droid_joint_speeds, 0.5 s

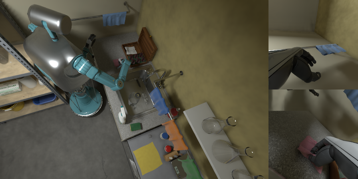R joints 27 45 -40 88 75 -53 -42, 451 -242 18, 1 2 -100, 53 85 2, 0, tips 17 45 121, 22 58 125, 3 56 124. L joints 1 12 -50 96 61 69 -72, 426 101 190, 97 21 -11, -11 -2 -99, 33, tips 15 -23 124, 21 -71 125, 4 -71 125. Torso joints 465. Base. Camera -234 -733 1278, 40 14 -91, 61 -78 15

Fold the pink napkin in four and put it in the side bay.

[-0.03, 0.05, 0.06, 0.10, 0.06, 0.03, 0.02, 1.00, 0.000, 0.000, 0.000, 0.000, 0.000, 0.000, 0.000, 0.000, 0.000, 0.00, 0.00, 0.00, 0.00, 0.00, 0.00, 0.00, 0.66, 0.000, 0.000, 0.000, 0.000, 0.000, 0.000, 0.000, 0.000, 0.000, 0.000, 0.000, 0.000, 0.000]
